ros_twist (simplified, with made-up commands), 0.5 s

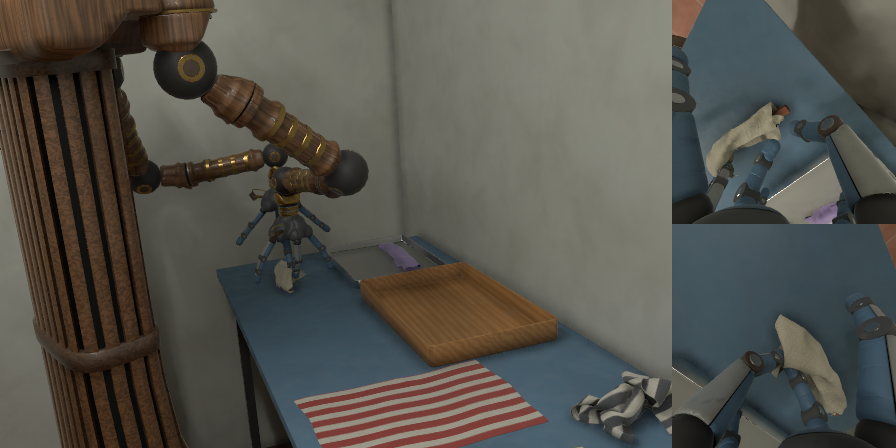R 528 100 52, 0 1 -100, 29 96 1, 0, tips 0 -9 181, 116 0 177, 0 11 180, -116 0 177. L 615 268 98, 0 0 -100, 42 91 0, 23, tips 0 21 179, 146 0 158, 0 -22 179, -146 0 157. Base. Camera -579 -1548 725, 59 76 -26, 77 -63 -8

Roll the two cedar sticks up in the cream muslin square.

right_twist: {linear: {x: -0.036, y: 0.000, z: 0.058}, angular: {x: 0.00, y: 0.00, z: -0.09}}
right_gripper: {position: 0.000}
right_thumb: {thumb_x: 0.000, thumb_y: -0.002, thumb_z: 0.001}
right_index: {index_x: 0.003, index_y: 0.000, index_z: 0.000}
right_middle: {middle_x: 0.000, middle_y: 0.002, middle_z: 0.001}
right_ring: {ring_x: -0.004, ring_y: 0.000, ring_z: -0.003}
left_twist: {linear: {x: 0.000, y: 0.000, z: 0.000}, angular: {x: 0.00, y: 0.00, z: 0.00}}
left_gripper: {position: 0.024}
left_thumb: {thumb_x: 0.000, thumb_y: 0.000, thumb_z: 0.000}
left_index: {index_x: 0.000, index_y: 0.000, index_z: 0.000}
left_middle: {middle_x: 0.000, middle_y: 0.000, middle_z: 0.000}
left_ring: {ring_x: 0.000, ring_y: 0.000, ring_z: 0.000}
cmd_vel: {linear: {x: 0.000, y: 0.000}, angular: {z: 0.000}}
